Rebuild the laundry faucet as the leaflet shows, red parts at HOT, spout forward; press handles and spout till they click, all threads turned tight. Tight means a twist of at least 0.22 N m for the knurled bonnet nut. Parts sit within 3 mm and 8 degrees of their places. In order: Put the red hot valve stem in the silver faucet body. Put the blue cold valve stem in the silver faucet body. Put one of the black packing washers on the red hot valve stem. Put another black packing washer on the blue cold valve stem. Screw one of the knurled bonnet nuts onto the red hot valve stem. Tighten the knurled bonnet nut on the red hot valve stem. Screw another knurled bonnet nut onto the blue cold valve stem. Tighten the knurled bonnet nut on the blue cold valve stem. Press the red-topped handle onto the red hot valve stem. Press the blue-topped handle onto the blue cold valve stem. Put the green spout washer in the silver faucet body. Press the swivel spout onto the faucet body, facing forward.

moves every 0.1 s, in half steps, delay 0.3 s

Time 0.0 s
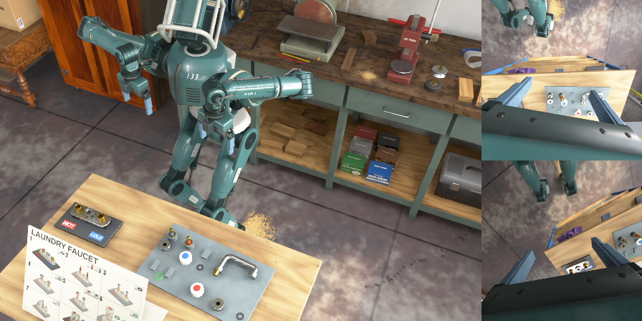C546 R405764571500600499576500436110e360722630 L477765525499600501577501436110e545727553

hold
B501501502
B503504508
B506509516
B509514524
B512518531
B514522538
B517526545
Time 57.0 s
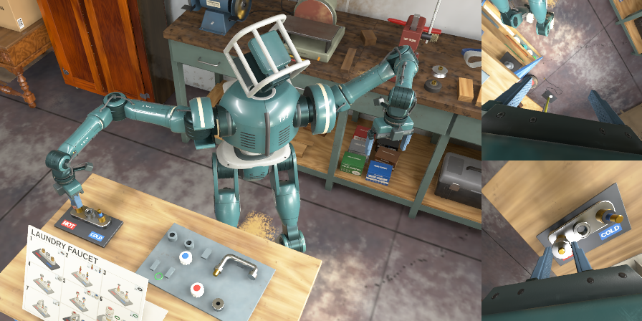C546 R349824509500600500571500430037e384767576 L614765518499600500598501519110e635727588

R500510500
R500508500
hold
hold
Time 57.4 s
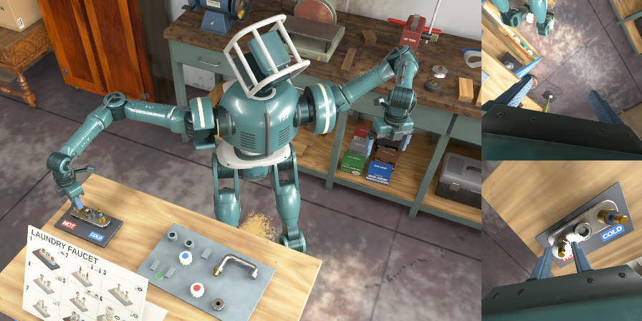C546 R349827509500600500571500430037e384768576 L614765518499600500598501519110e635727588

R502502499500544500500
R502502499498588501500e501500504
R502502499498608501500
R502502499500610500500e501500502
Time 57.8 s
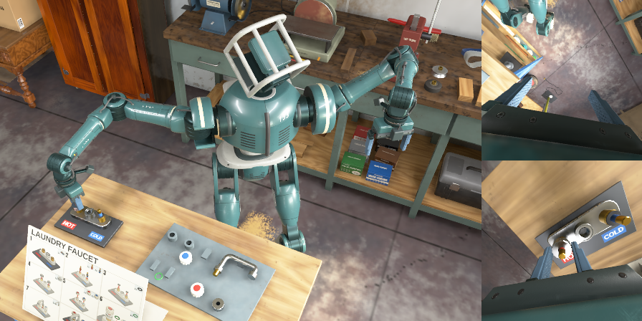C546 R349828509500600500571500430037e384767576 L614765518499600500598501519110e635727588

R502502499500610500500
R502502499500610500500e501500502
R500502500500610500500
R500502500501610502500e500502500
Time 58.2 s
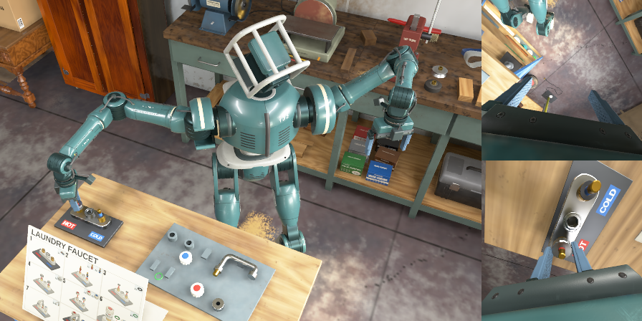C546 R349828509500600500509500400037e384767576 L614765518499600500598501519110e635727588

R500502500501608502500
R502502499501608502500e501502502
R502502499499608503500
R502502499499608503500
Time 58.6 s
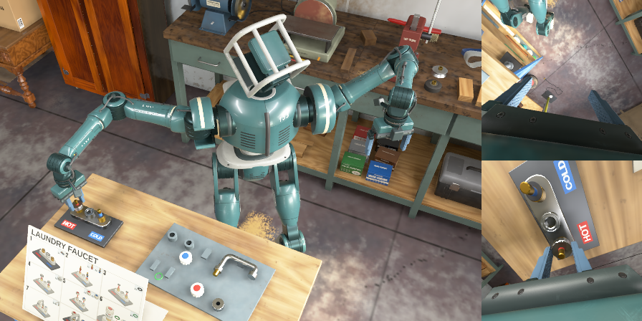C546 R349828509500600500434500425037e384767576 L614765518499600500598501519110e635727588

R502502499499608503500e501498504
R502502499500608500500
R502502499500610500500e501502502
R502502499500610500500
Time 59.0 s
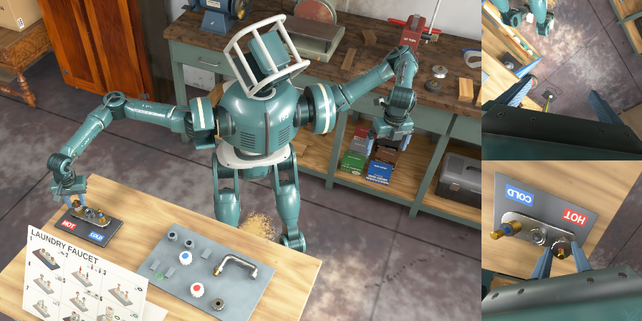C546 R349828509500600500400500494037e384766576 L614765518499600500598501519110e635727588

R502502499500608500500e501502502
R502502499500608500500
R502502499501608502500
R502502499501608502500e500500500
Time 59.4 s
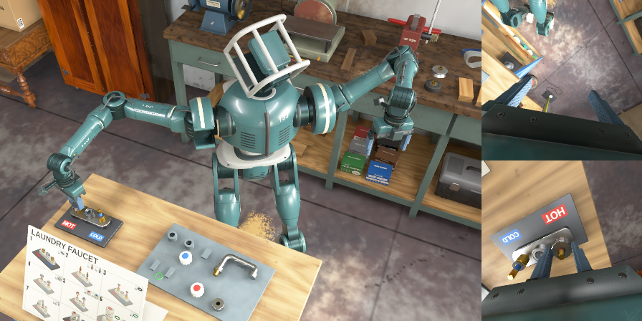C546 R349828509500600500426500568037e384766576 L614765518499600500598501519110e635727588

R502502499500608500500
R502502499500608500500
R502502499500608500500e500500500
R502502499500608500500
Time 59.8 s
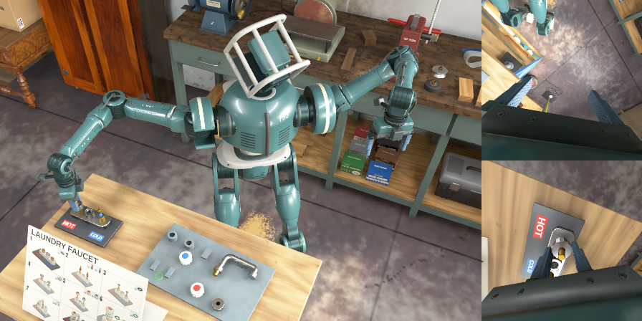C546 R349828509499600500497500600037e384766576 L614765518499600500598501519110e635727588

R502502499500608500500
R502502499498608501500e501496502
R502502499499608503500
R502502499501602502510e501502502
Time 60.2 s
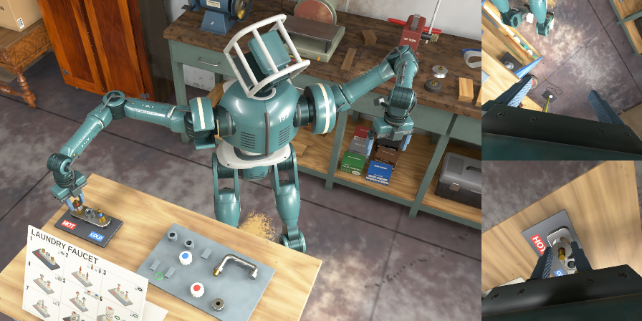C546 R349828509500600500569500572037e384765576 L614765518499600500598501519110e635727588

R502502499500566500508
hold
hold
R500500500500492500500
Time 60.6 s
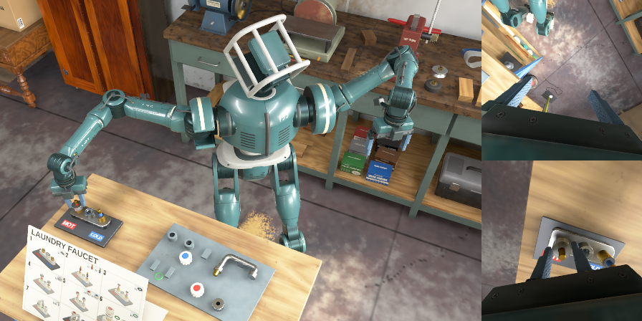C546 R349828509500600500600500503039e384764576 L614765518499600500598501519110e635727588

R499500498500456500500
R499500498500416500500
R500498500500396500500e501504502
R500498500500392500500
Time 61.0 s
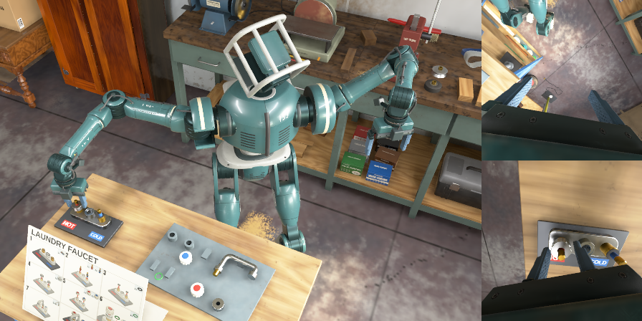C546 R349828509500600500600500494045e384765576 L614765518499600500598501519110e635727588

R498500501499392498500e501506502
R500500500501392497500
R500500500502392499500e501504502
R500500500500392500500
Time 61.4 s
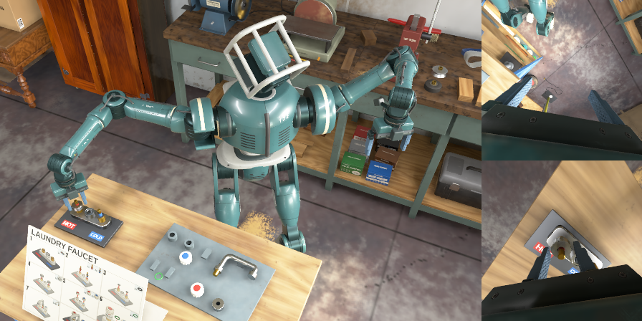C546 R349828509500600500581500559045e384765576 L614765518499600500598501519110e635728588

R500502500499392498500e501504504
R500500500499392498500
R500500500500392500500e501504504
R500500500500392500500
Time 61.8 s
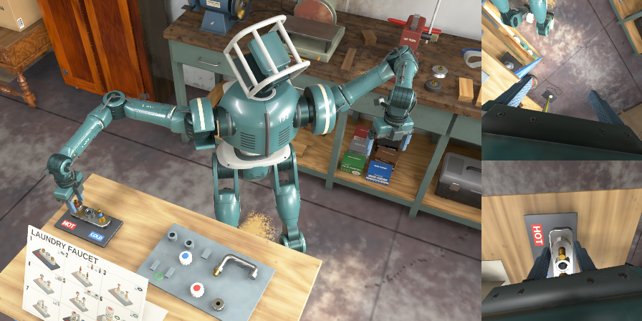C546 R349828509500600500515500599045e384766576 L614765518499600500598501519110e635727588

R500500500500392500500
R500500500499392498500e498506501
R500500500499392498500
R499500498499392498500
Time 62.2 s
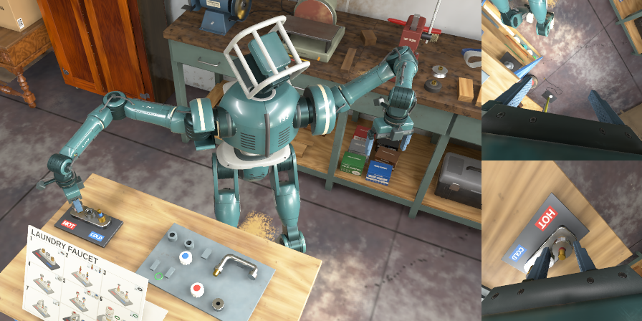C546 R349828509500600500440500580045e384766576 L614765518499600500598501519110e635728588

R501502502502392499500e499506498
R500500500500392500500
R500500500499394498500
R500500500499392498500e500502500
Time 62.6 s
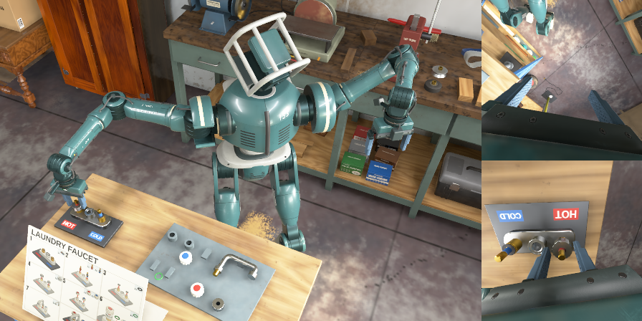C546 R349828509500600500401500513045e384766576 L614765518499600500598501519110e636726588

R500500500500392500500
R500500500500392500500
R500498500499392498500e501502502
R500500500499392498500
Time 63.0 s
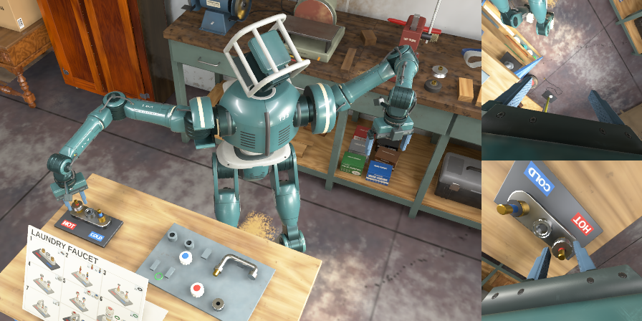C546 R349828509500600500421500438045e384767576 L614765518499600500598501519110e635727588

R500500500502392499500e500506500
R500500500502400499500
R500500500500436500500
hold
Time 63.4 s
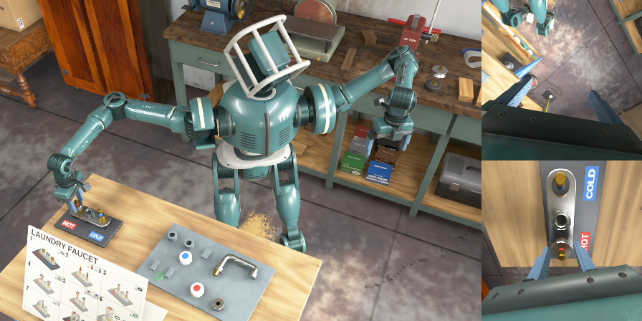C546 R349828509500600499489499401045e384767576 L614765518499600500598501519110e635727588

R500500500500496500500
hold
hold
R500500500500502500460
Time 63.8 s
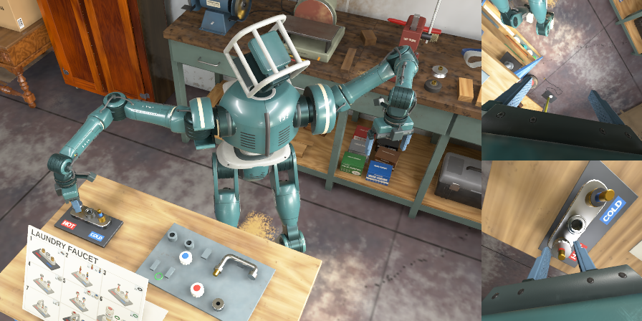C546 R349828509500600500536500407045e384767576 L614765518499600500598501519110e635727588

R500500500500502500460
R500500500500500500460
R500500500500500500462
R500500500500506500500
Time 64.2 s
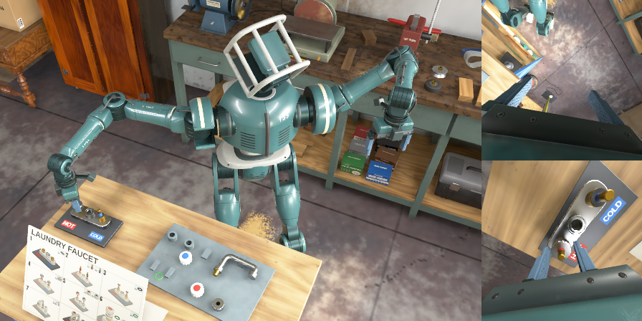C546 R349828509500600500536500407045e384767576 L614765518499600500598501519110e635727588

R500500500500544500500
R499500498500584500500e500502500
R500500500500604500500
R500500500499608503500e501500504
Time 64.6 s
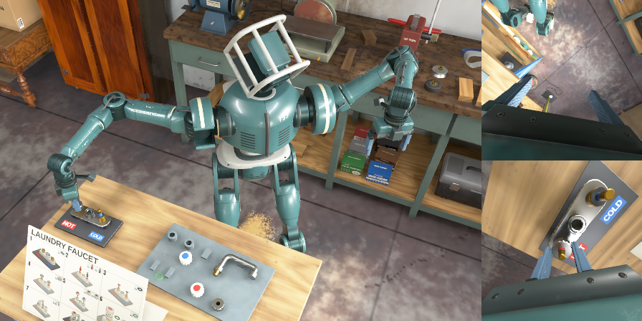C546 R349828509500600500534500406037e384767576 L614765518499600500598501519110e635727588

R500500500501608502500
R500500500501608502500e500500500
R500500500498608501500
R500500500498608501500e501500504
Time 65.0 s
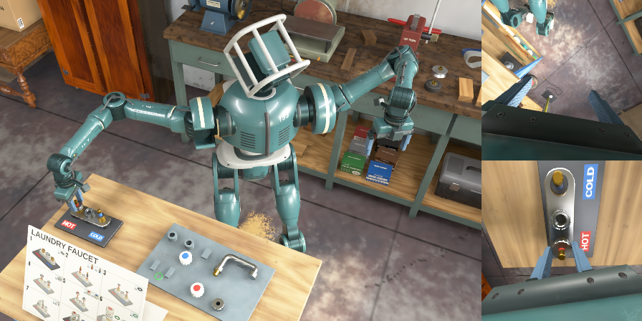C546 R349828509500600500467500406037e384767576 L614765518499600500598501519110e635727588

R500500500501608502500
R500500500501608502500e501500502
R502500499501608502500
R502500499499608503500e501500504
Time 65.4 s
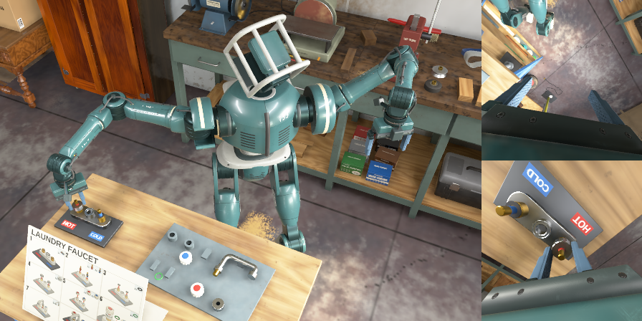C546 R349828509501600500410500457037e384767576 L614765518499600500598501519110e635727588

R502500499501608502500
R503500501501608502500e498502501
R503500501501608502500
R502500499501608502500
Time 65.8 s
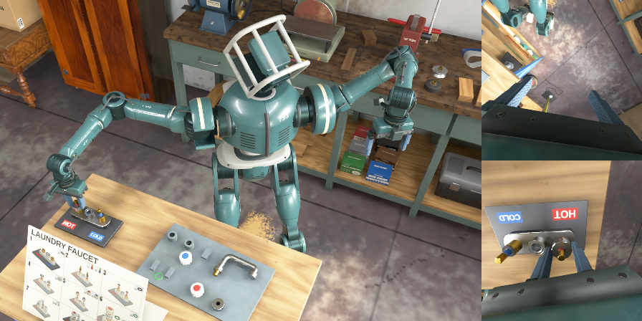C546 R349828509501600500406501535037e384766576 L614765518499600500598501519110e635728588

R502500499503606501500e501500497
R502500499502606499500
R502500499500608500500e501502502
R502500499501608502500
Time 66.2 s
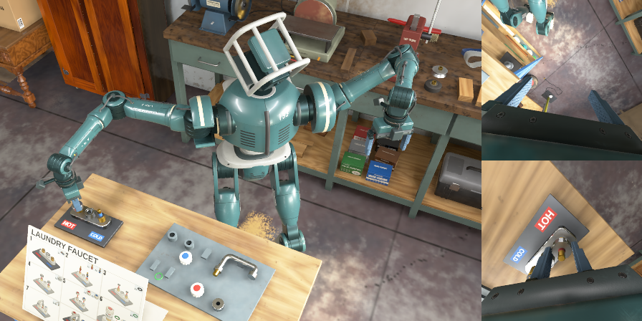C546 R349828509500600499459501591037e384766576 L614765518499600500598501519110e636726588

R502500499501608502500e500496500
R502500499500608500500
R502500499500608500500e500502500
R502500499500608500500
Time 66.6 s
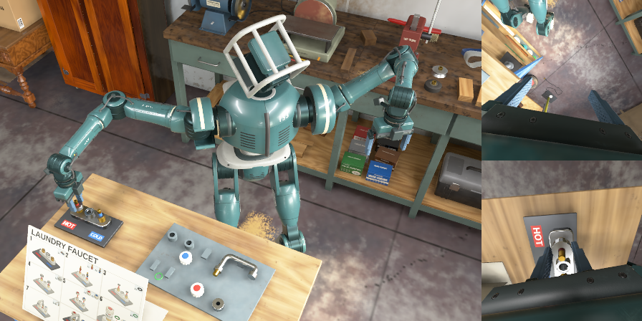C546 R349829509500600500536500593037e384765576 L614765518499600500598501519110e635727588

R501500497500608500500
R501500497498602501510e500498500
R501500497498564501508
R500500500500524500500
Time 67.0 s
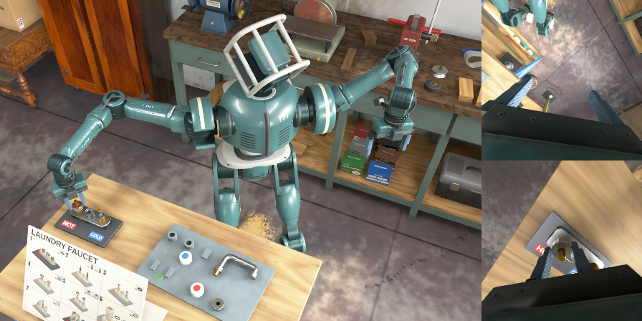C546 R349829509500600500592500540037e384765575 L614765518499600500598501519110e635727588

hold
R500500500500492500500
R501500502500456500500
R501500502500416500500e501502504
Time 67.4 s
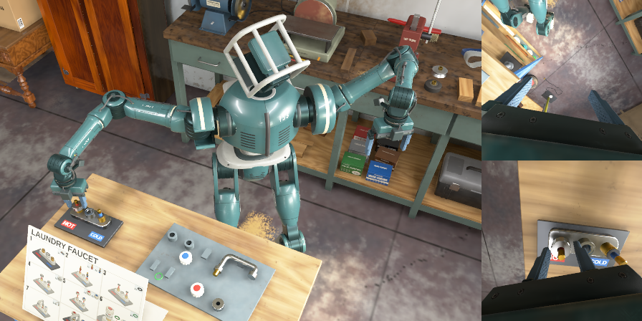C546 R349829509500600500600500492045e384765575 L614765518499600500598501519110e635727588

R500500500500396500500
R499500498500394500500e501504502
R500500500500392500500
R500500500501392497500e501504502
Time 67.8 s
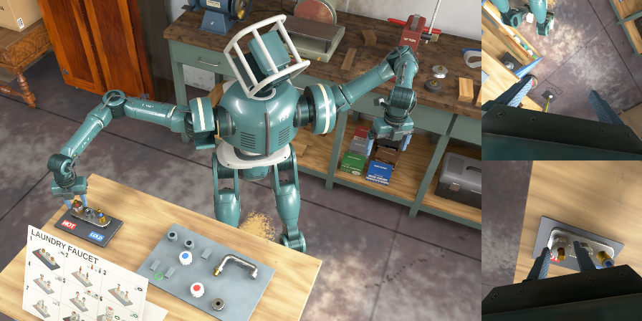C546 R349829509500600500597500523045e384765576 L614765518499600500598501519110e635727588

R498500501501392497500
R500500500500392500500e501504502
R500500500500392500500
R500498500499392498500e501504504
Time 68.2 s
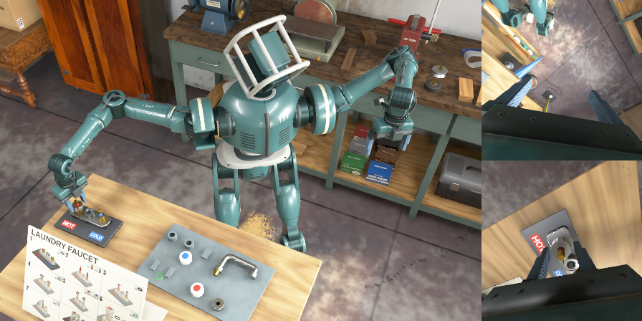C546 R349829509500600500552500585045e384765576 L614765518499600500598501519110e635727588

R500500500499392498500
R500502500500392500500e501504504
R500500500500392500500
R500498500499392498500e501504502
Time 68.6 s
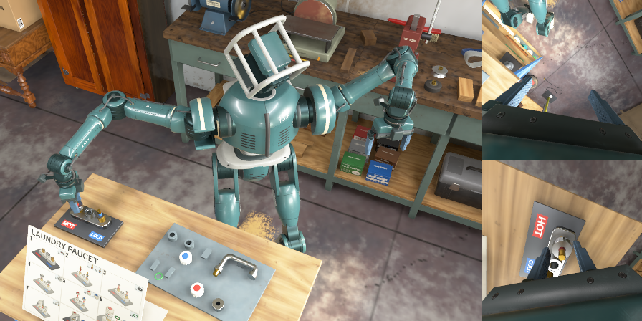C546 R349828509500600500475500597045e384766576 L614765518499600500598501519110e635727588

R500500500501392497500
R500500500500392500500e498506501
R500500500500392500500
R500502500499392498500
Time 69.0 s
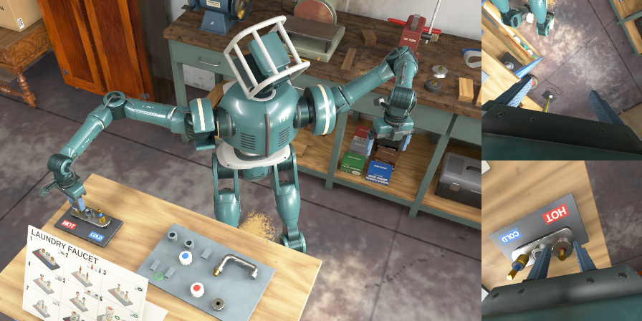C546 R349828509500600500414500550045e384766576 L614765518499600500598501519110e635728588

R500502500501392497500e499506498
R499498498500392500500
R500500500500392500500
R501500502499392498500e500502500
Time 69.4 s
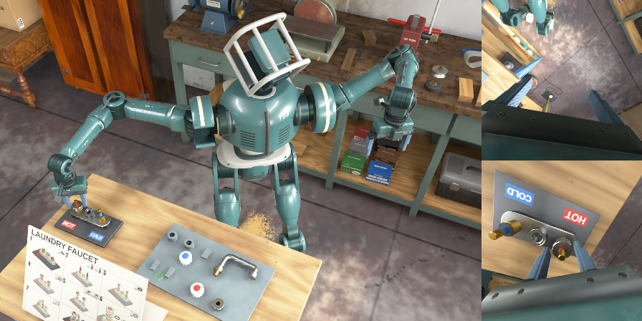C546 R349829509500600500404500473045e384766576 L614765518499600500598501519110e636727588

R500500500499392498500
R498500501500394500500e501504502
R500500500500392500500
R500500500501400497500e500506500
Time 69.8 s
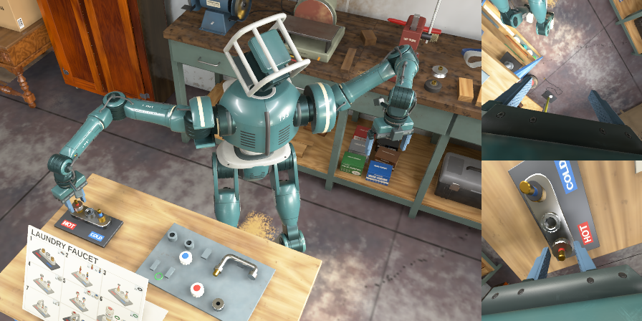C546 R349829509500600500452500412045e384767576 L614765518499600500598501519110e635727588

R500500500502436499500
R500500500500476500500
hold
hold
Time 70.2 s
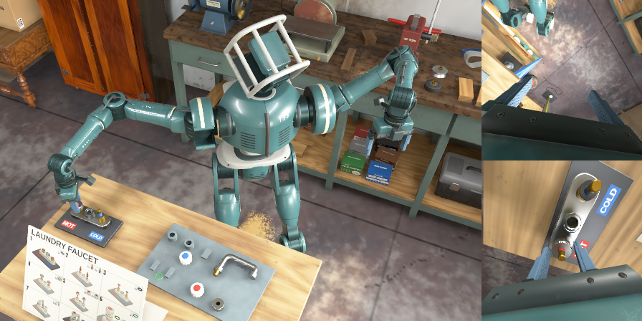C546 R349829509500600500526500403045e384768576 L614765518499600500598501519110e635727588

R500500500500500500460
R500500500500500500460
R500500500500500500460
R499500498500500500463
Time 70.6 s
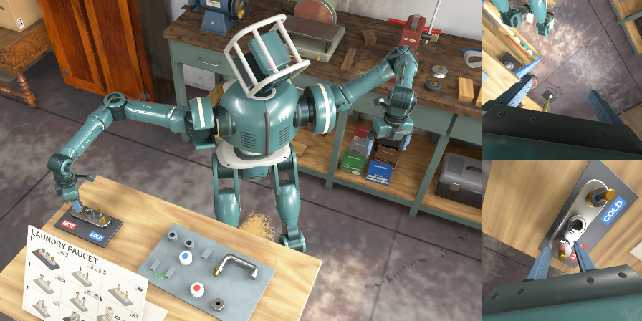C546 R349829509500600500536500407045e384768576 L614765518499600500598501519110e635727588

R499500498500508500500
R499500498500544500500
R500500500500584500500
R500500500501604502500e500500500
